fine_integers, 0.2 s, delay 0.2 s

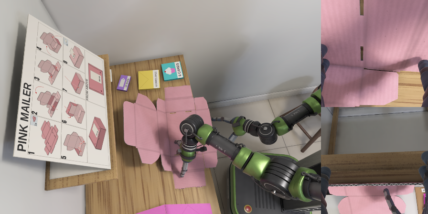R 423 -153 804, 75 15 -64, -24 97 -5, 126, tips 0 -75 146, 12 74 146, -12 74 147. L 597 -5 854, 21 1 -98, -18 98 -3, 126, tips 0 75 145, 12 -74 147, -12 -74 147. Base. Camera 603 267 1966, 9 -42 -90, -99 -10 -5
42334,-15335,80407,-3001,22490,647,12610,0,-7483,14557,1152,7409,14638,-1151,7366,14673,59682,-548,85383,-2699,29172,-111,12610,0,7479,14543,1152,-7447,14651,-1152,-7446,14651,0,0,0

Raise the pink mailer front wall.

44106,-14988,78826,-3007,22484,642,12610,0,-7447,14606,1152,7419,14630,-1152,7360,14675,59545,-648,82944,-2780,29196,-32,12610,0,7452,14575,1152,-7439,14658,-1152,-7438,14658,0,1,1
